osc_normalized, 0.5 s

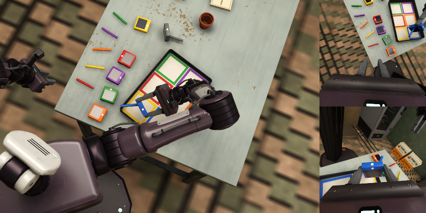R 248 -387 125, 11 86 -50, 83 20 52, 59. L 428 -86 230, 9 -44 -89, -94 -32 6, 30. Camera -97 -175 1561, 22 -18 -96, -34 -94 10

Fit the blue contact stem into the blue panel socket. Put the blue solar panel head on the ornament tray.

[-0.253, -0.256, -0.070, 0.126, 0.489, -0.259, 0.14, 0.000, 0.000, 0.000, 0.000, 0.000, 0.000, 0.46]
